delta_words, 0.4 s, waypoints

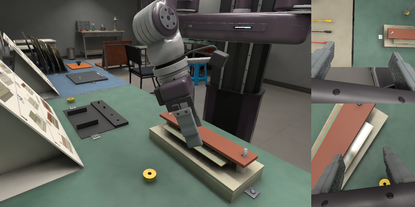R 85 208 345, 38 92 -8, -20 0 -98, 66. L 392 -27 261, -51 82 -28, -47 0 88, 94. Base. Camera 324, 1 39 92, 100 -2 0

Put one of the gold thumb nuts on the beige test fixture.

R left 49 down 13 near 10 ccw 26 tipleft 12 L right 0 B500500500
